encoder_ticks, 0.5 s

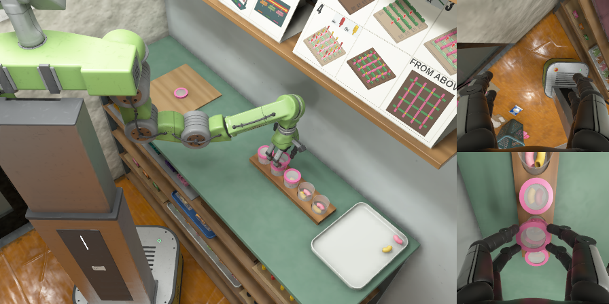R joints 84 2 58 51 124 144 -91, 134 -660 100, 1 1 -100, -65 76 0, 43, tips 19 -29 146, 18 30 146, -18 30 146, -18 -29 146. L joints 36 -34 56 94 67 -156 120, 316 368 67, 0 0 -100, 0 -100 0, 126, tips 18 74 147, 18 -74 147, -18 -74 147, -18 74 147. Torso joints 735. Base. Camera -843 -508 1333, 63 3 -78, 2 -100 -1
3001,2068,2707,2625,3455,3686,1014,43,19,-29,146,18,30,146,-18,30,146,-18,-29,146,2459,1659,2681,3120,2806,278,3418,126,18,74,147,18,-74,147,-18,-74,147,-18,74,147,735,0,0,2048

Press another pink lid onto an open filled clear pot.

3128,2314,2535,2490,3542,3559,978,28,18,-10,140,19,2,137,-17,2,137,-17,-3,137,2459,1660,2680,3119,2805,278,3418,126,18,74,147,18,-74,147,-18,-74,147,-18,74,147,735,0,0,2048
